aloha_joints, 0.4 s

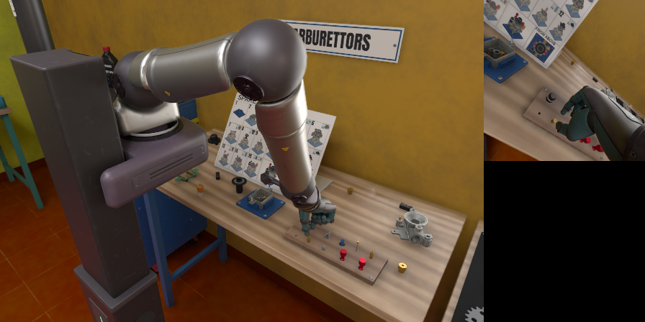R joints 96 76 33 113 -31 -9 -56, 321 -273 63, 0 0 -100, 100 0 0, 7, tips 15 31 124, 15 62 126, 6 44 74, -10 40 66, -21 39 59. Torso joints 913. Base. Camera -316 -592 657, 66 58 -48, 65 -76 -2
[1.675, 1.321, 0.581, 1.978, -0.547, -0.165, -0.984, 0.07, 0.015, 0.031, 0.124, 0.015, 0.062, 0.126, 0.006, 0.044, 0.074, -0.010, 0.040, 0.066, -0.021, 0.039, 0.059, 0.913, 0.000, 0.000, 0.000]

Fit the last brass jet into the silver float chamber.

[1.650, 1.403, 0.542, 1.923, -0.566, -0.207, -0.996, 0.07, 0.015, 0.031, 0.124, 0.015, 0.061, 0.126, 0.006, 0.044, 0.074, -0.010, 0.040, 0.066, -0.021, 0.039, 0.059, 0.913, 0.000, 0.000, 0.000]
